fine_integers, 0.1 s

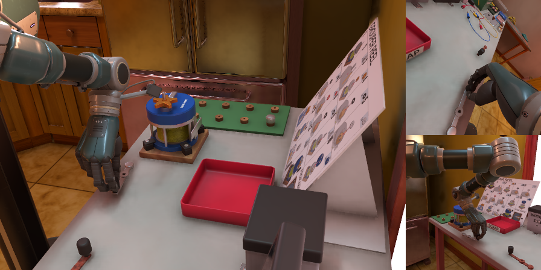R 366 -283 33, 0 -1 -100, -9 -100 1, 15, tips 15 30 124, 24 61 125, 6 60 125, -9 40 61, -21 40 55. Base. Camera 640 -951 554, -10 85 -52, 99 8 -6
36592,-28259,3328,31326,-1445,-56,1473,1513,3028,12415,2420,6051,12520,629,5951,12459,-946,4038,6084,-2060,3982,5514,0,0,0

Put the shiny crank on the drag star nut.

36664,-28270,4667,31330,-1448,-50,60,1613,4228,12115,2280,5385,12243,599,5494,12243,-948,4036,5846,-2060,3982,5314,2,14,3
